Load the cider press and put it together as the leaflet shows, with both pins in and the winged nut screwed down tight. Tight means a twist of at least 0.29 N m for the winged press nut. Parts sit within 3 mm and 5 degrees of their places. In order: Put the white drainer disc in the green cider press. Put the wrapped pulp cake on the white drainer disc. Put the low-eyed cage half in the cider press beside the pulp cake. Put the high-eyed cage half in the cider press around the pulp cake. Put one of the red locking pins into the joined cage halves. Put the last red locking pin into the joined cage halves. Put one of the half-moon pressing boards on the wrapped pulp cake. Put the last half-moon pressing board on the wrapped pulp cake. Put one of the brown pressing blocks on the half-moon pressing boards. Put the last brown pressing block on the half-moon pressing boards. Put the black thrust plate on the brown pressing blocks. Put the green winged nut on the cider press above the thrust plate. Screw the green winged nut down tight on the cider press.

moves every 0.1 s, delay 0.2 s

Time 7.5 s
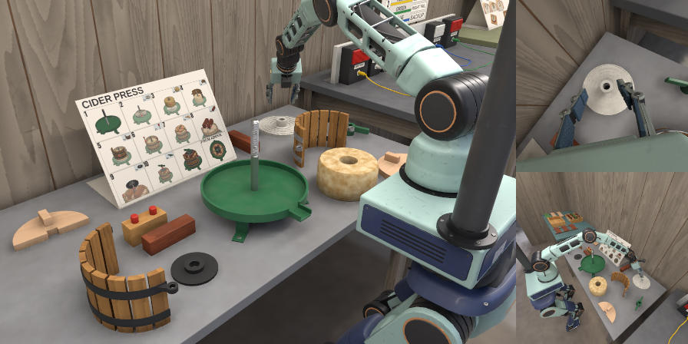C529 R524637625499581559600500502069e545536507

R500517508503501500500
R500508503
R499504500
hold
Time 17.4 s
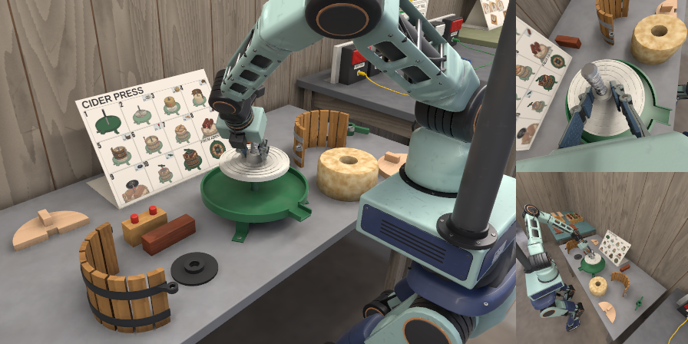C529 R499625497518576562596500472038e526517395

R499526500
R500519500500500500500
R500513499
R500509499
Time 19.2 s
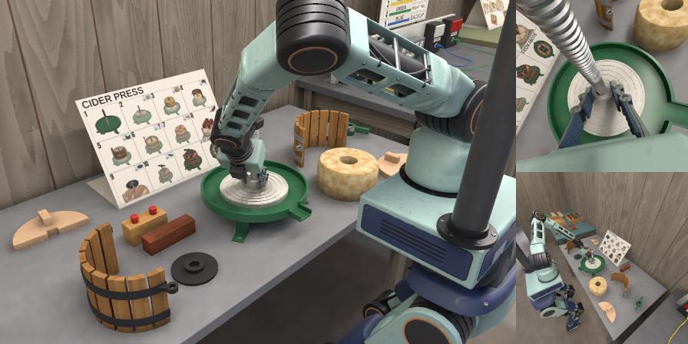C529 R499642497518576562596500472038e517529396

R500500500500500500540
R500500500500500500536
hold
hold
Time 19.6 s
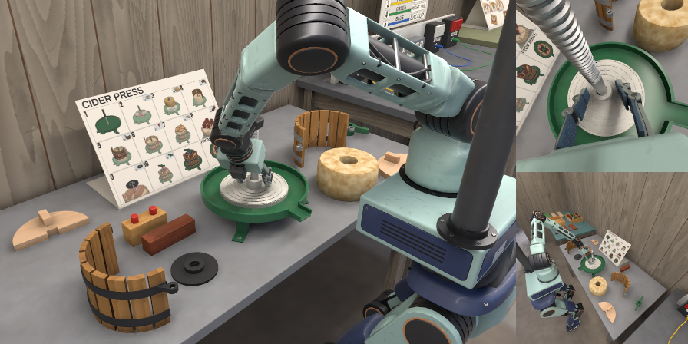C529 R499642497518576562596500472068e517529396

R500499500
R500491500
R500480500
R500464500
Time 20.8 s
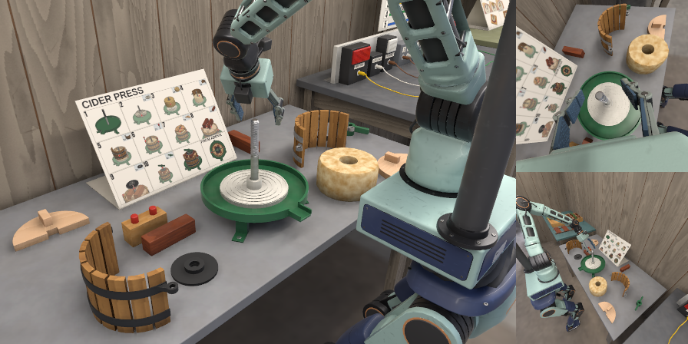C529 R503597499516580558596500472085e540502399

R542506528485500503500
R545519531484500504500e520480554
R544527528484500504500e505491545
R540530525486500504500e490500538
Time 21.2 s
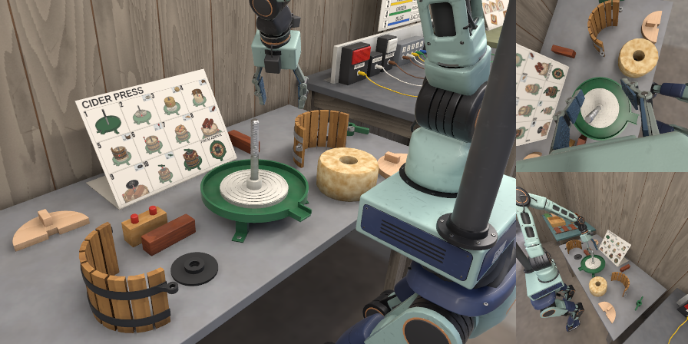C529 R519594510512591540596499473085e555487417

R538531524487500504500e480506537
R537532524487500503500e474512540
R536536524487500503500e469520547
R536540524487500504500e467527554
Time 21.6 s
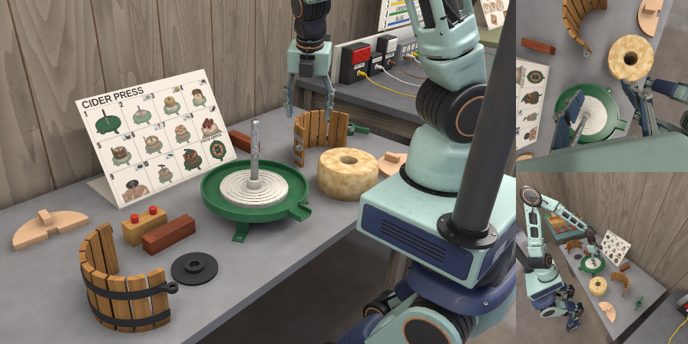C529 R536607520506598520596499472085e552486436

R532542521489500504500
R523540516493499503500
R514532508496500501500
R506522503
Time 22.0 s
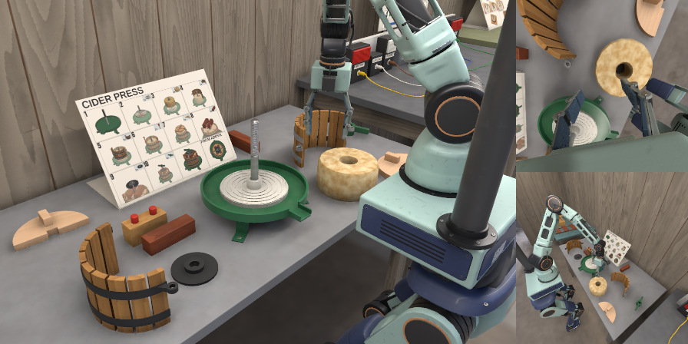C529 R550625529501600501596499472085e540497459

R501511501
R500504500
hold
hold
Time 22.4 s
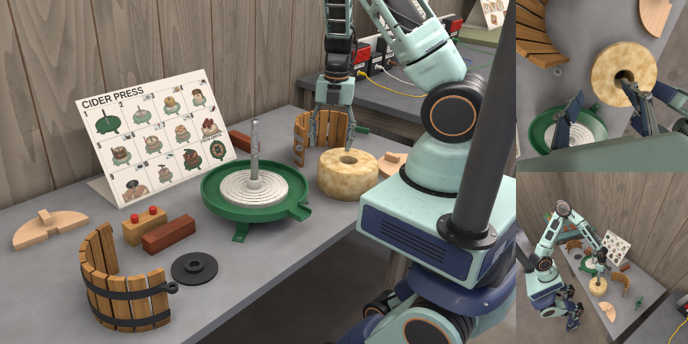C529 R552633531501600499596499472085e538503470

R500500500
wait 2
R501510499500499501500
R501520499
R501524500
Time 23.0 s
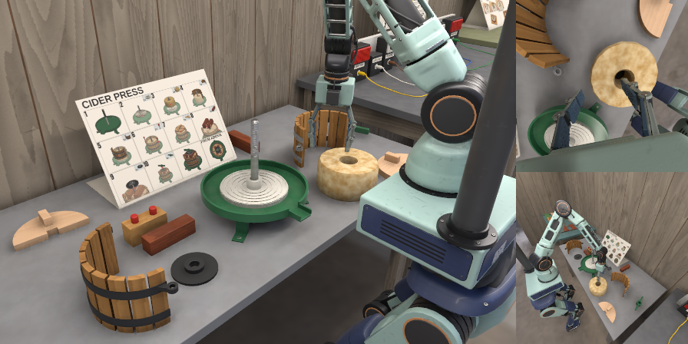C529 R552633531501600499596499472085e538502469

R500523500
R500518499
R500512500
R500507500
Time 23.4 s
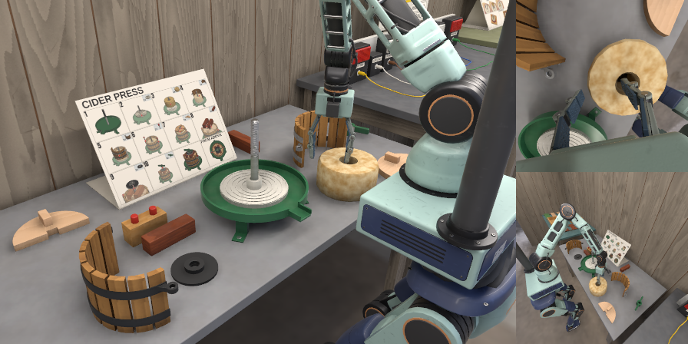C529 R553644531500600499596500473085e536507476

hold
hold
hold
hold
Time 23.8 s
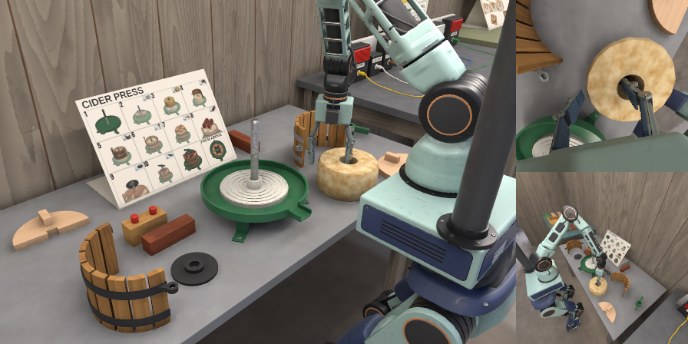C529 R553646531500600499596500473085e536508478

R500500500500500500460
R500500500500500500460
R500500500500500500460
R499500500500500500460
R497500501500500501460
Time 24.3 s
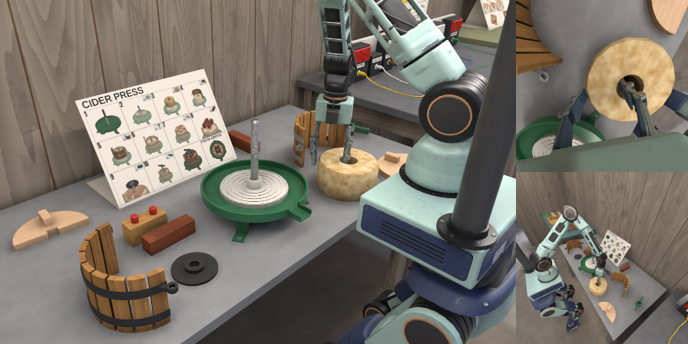C529 R553646530500600499596499473068e536508478

R497500501500499501490
R497500501501499501490
R497500501501499501490
hold
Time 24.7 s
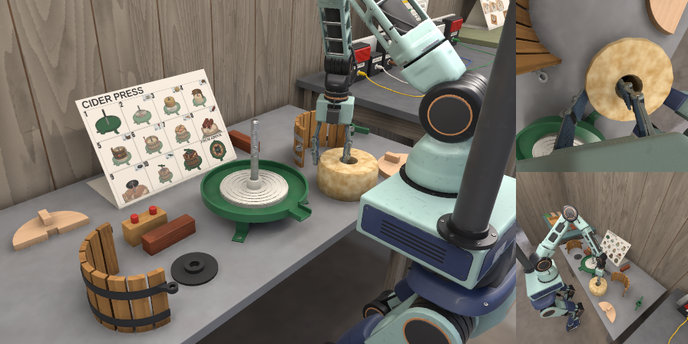C529 R553646530500600499596500473067e536508478

R498500501500499501500
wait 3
R496491501500498501500
R495480501
R495462501500499500500e503483476
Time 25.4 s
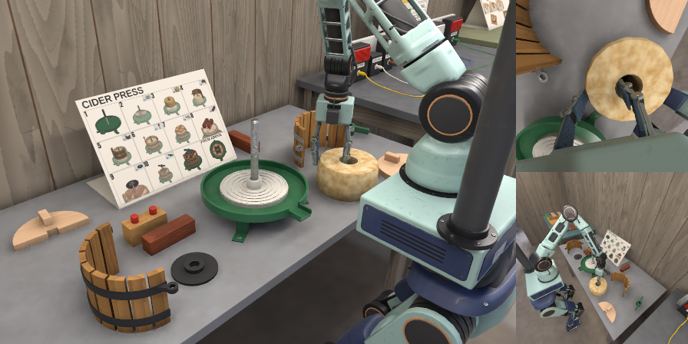C529 R553646530500600499596499472067e536508477

R495446497e500481465
R488442495
R484444493
R480447492500500497500
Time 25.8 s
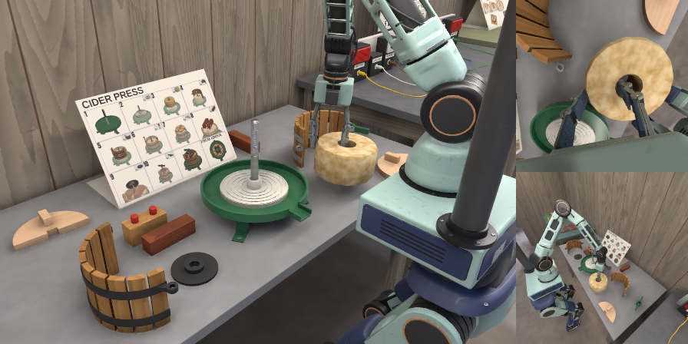C529 R550630530498600499597501474067e539502469

R477449491
R473450489500499497500
R471452488499499497500e504493473
R467454487
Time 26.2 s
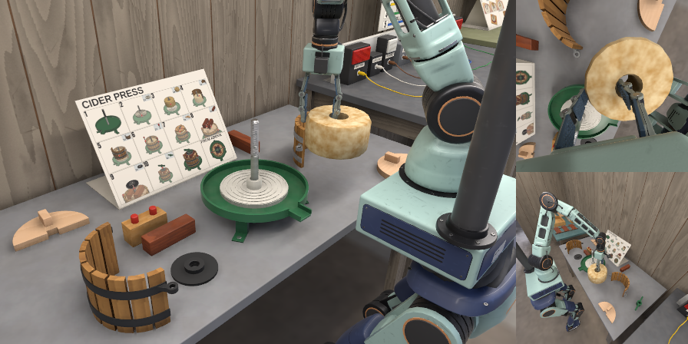C529 R541609526500600499596499474066e543493454

R465457486500500497500
R464459484500500497500
R463461483499499496500
R461464483499499496500
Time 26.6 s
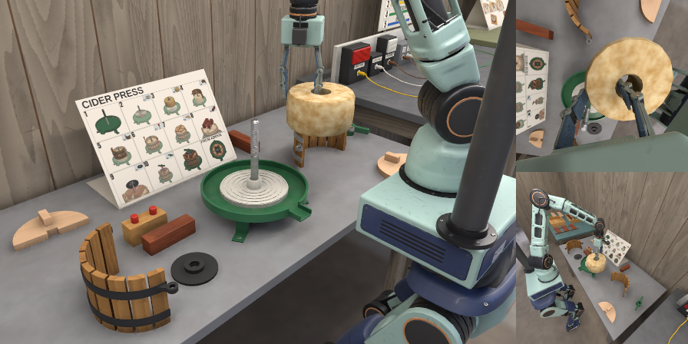C529 R526591520503600498596497473066e546490443

R459466483499499496500
R456470481
R456475480499500496500e477514493
R456482480499500496500
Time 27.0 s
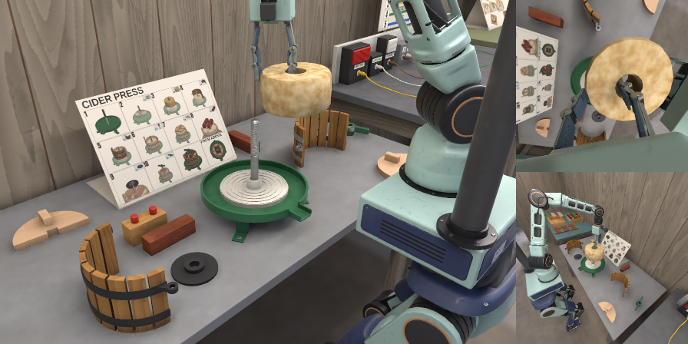C529 R509577513506600497596493474066e544491438

R456490480499499496500
R465504484499499497500
R475513488499500497500
R488515494
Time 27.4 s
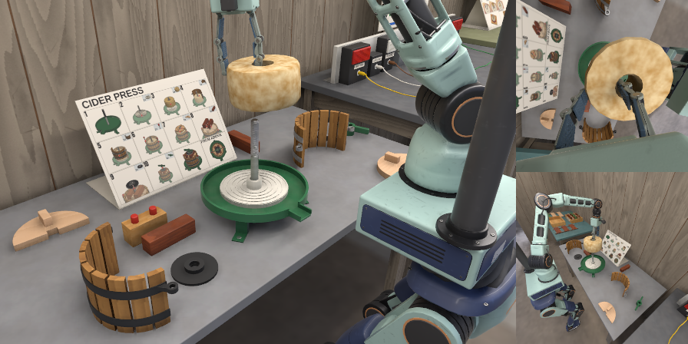C529 R489573505509600496596490474066e535496436

R496510498
R502503500
R502498500
hold
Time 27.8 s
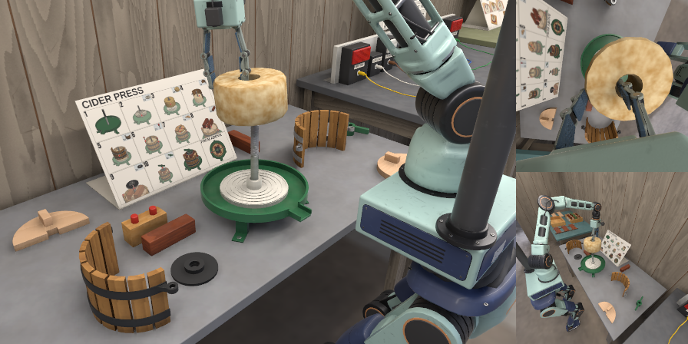C529 R484580503509599496596490474066e530500435

R501495499499499496500
hold
R501495500499500496500
hold
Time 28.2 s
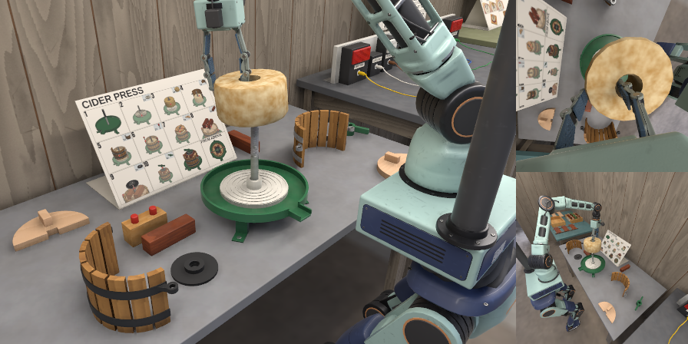C529 R484580503511599496596489475066e529501435

hold
R502495499500500497500
hold
R502500499499500496500
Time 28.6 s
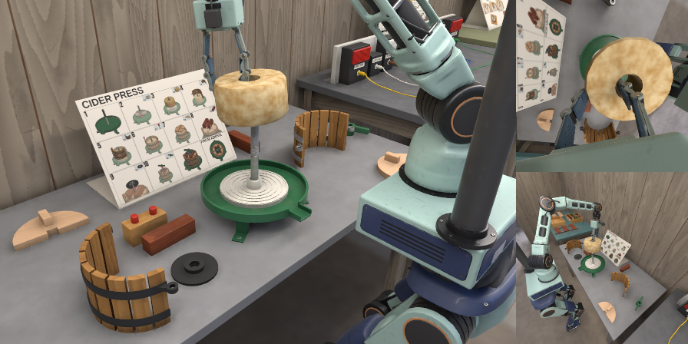C529 R484581503511599496596488474066e529501436

R504510499499501495500
R504522499
R503531498499501496500e489511497
R502536499e486514498
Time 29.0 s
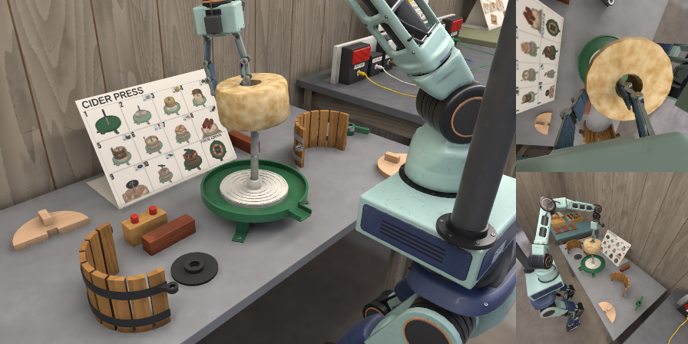C529 R485587503513599496595486473066e527503435

R501537499e485515499
R501537500e485516501
R501537500e485517502
R501534500e486517502
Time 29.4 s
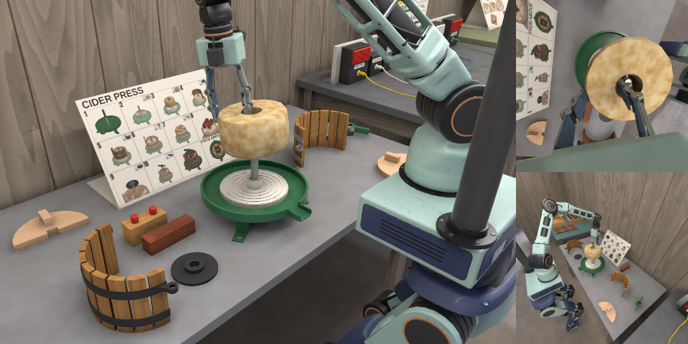C529 R485603502513599496595486473066e523506435

R502529499e489515501
R502520499e491513501
R502513499e493510501
R502507500e495507500
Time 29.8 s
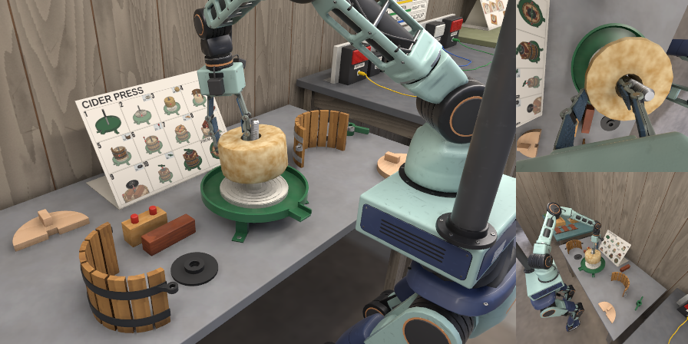C529 R485619503513599496595486473066e518512436

Re497504499
R502496499
R502495499
hold
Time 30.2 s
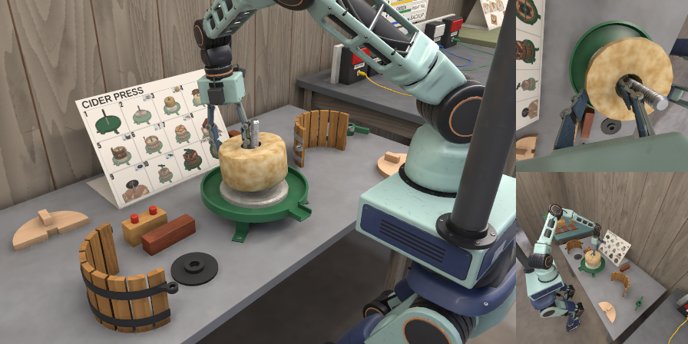C529 R485623503514599496595486473066e516515437

hold
R502495499499500498500
R501497499499500499500
R500498499
R501500499
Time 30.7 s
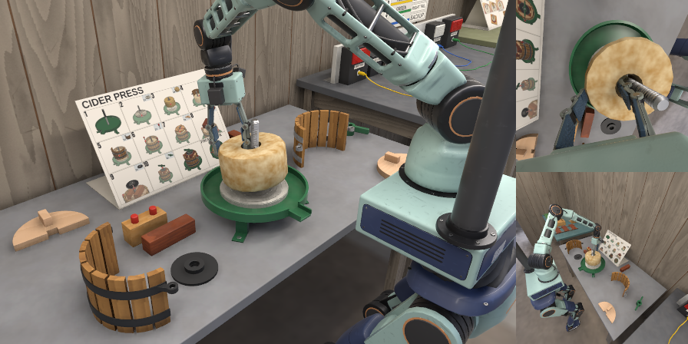C529 R485623503513599496595486473066e516515437

R501500499
R500494500
hold
hold
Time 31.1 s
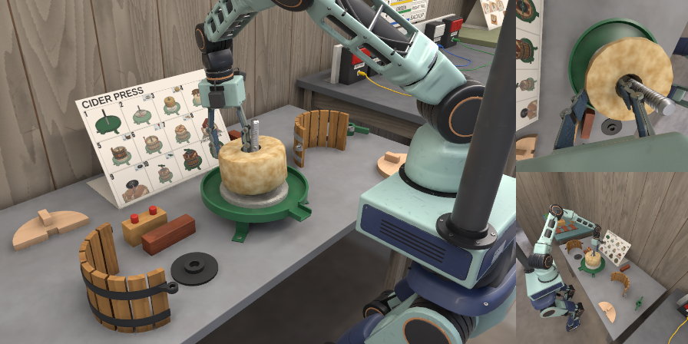C529 R485625503513599495595486473066e515516437

R501495499
hold
hold
R500492499499499497500
R500490499
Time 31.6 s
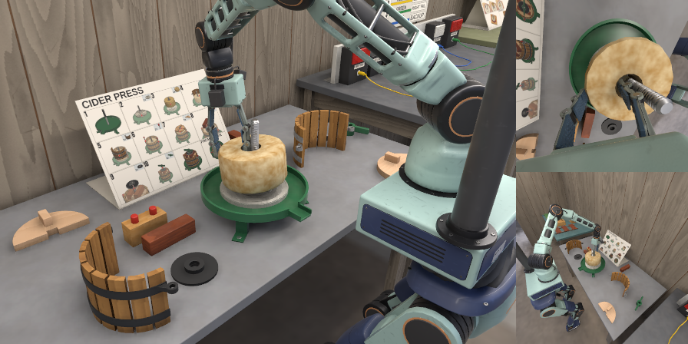C529 R485624503513599496595487473066e516515437

R500491500
hold
hold
R501495499
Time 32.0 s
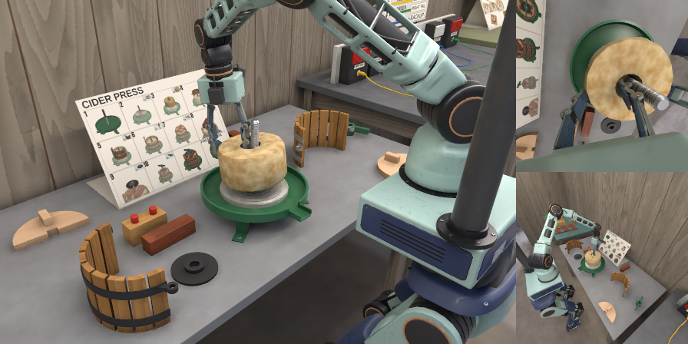C529 R485623503513599495596486474066e516515437

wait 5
R502494499
hold
R501495499
hold
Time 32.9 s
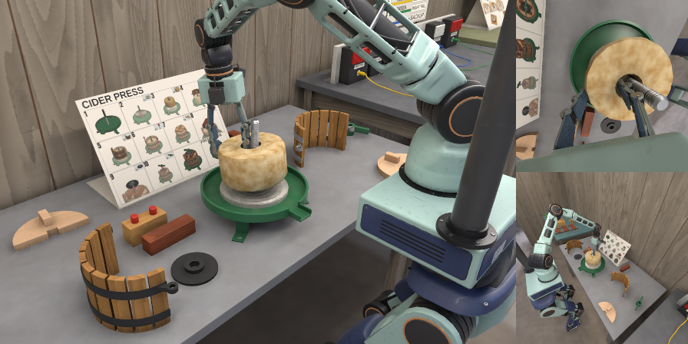C529 R485623503513599495596486474066e516514437

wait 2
R500496500
R499498501500500497500
R500500500
R501501499
R501500499
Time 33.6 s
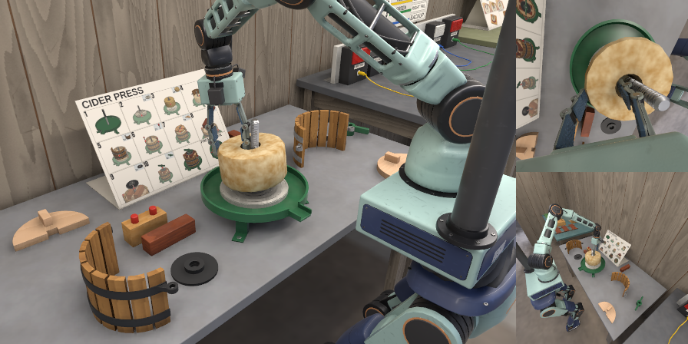C529 R485623503513599496596486474066e516515437

R501500500
R501500500
R501500499
R500499499
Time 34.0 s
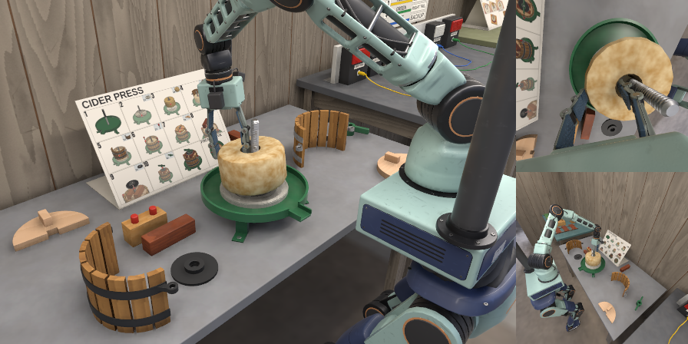C529 R485626503513599496596486474066e515516438

R500500500
R501499500
R500495500
hold
